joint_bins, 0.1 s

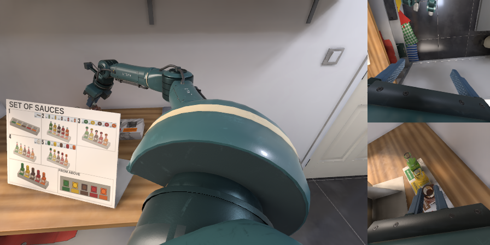R joints 74 69 -71 54 -86 50 -17, 596 -614 1034, 65 -2 -76, -4 -100 -1, 24. L joints 135 35 -113 86 125 -98 46, 459 188 1254, 0 0 -100, 0 100 0, 110. Torso joints 455. Base. Head -76 36. Camera 51 -85 1398, 20 -78 -59, -97 -25 0

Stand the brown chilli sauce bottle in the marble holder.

127 128 128 127 129 127 127 33 128 128 128 128 128 128 128 255 128 128 128 128 128 128
